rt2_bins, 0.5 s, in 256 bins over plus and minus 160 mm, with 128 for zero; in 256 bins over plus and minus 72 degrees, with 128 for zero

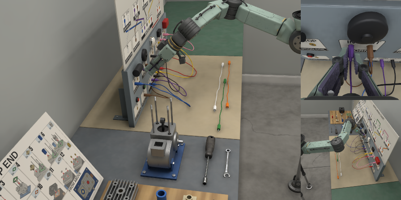R 866 226 174, 69 1 -72, 2 -100 0, 12. Base. Camera 512 1501 812, 24 -82 -52, -97 -23 -8

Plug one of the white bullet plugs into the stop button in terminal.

0 127 128 129 128 128 128 206 128 128 128
